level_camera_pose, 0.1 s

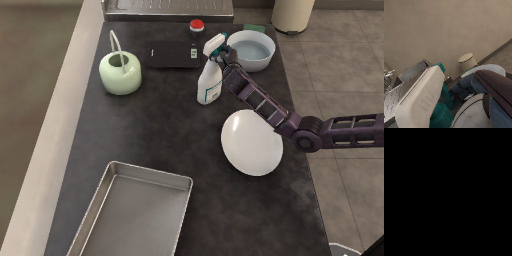R 98 783 961, -67 34 65, 70 0 72, 43, tips 13 13 105, 18 72 105, 3 66 105, -11 63 102, -23 65 92. Camera 996, 2 78 63, 100 -2 0
R524696490433534565570500572043t500500500i500500500m500500500r500500500l500500500

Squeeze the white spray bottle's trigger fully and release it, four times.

R525696491433534566570498572028t501516497i500488499m500497499r500499500
